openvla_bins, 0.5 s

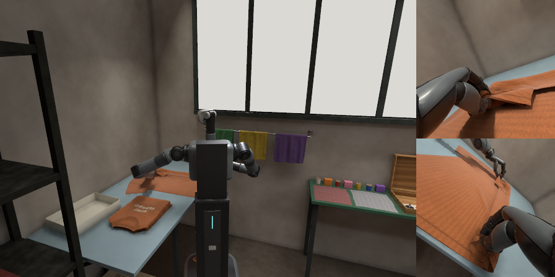R -39 345 2039, 1 97 25, -95 -7 30, 0, tips 17 43 122, 25 59 125, 6 56 123, -13 53 121. L -491 314 2118, 22 58 78, 15 77 -62, 2, tips 17 -42 121, 25 -60 124, 6 -60 124, -13 -57 121. Base. Camera 1680, -1 -97 -26

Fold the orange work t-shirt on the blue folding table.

132 128 127 128 128 128 60 127 111 131 129 141 130 128 137 129 127 137 128 128 126 128 128 128 128 58 126 143 132 128 119 130 128 121 130 127 122 128 128 128 128
